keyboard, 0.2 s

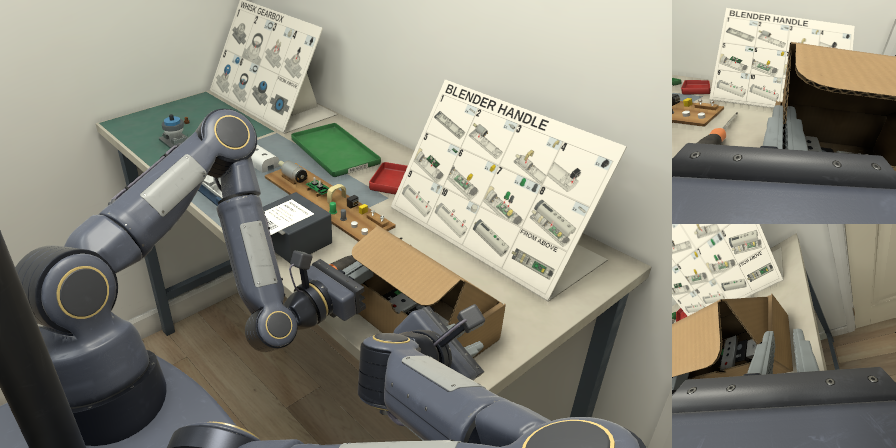R 167 641 649, 55 47 69, 57 38 -72, 22. L 47 667 867, 75 -5 65, 65 -4 -76, 3. Base. Camera 766, -2 56 83, 100 3 0

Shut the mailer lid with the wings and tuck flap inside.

R> d17 r6 s2 q4 j7
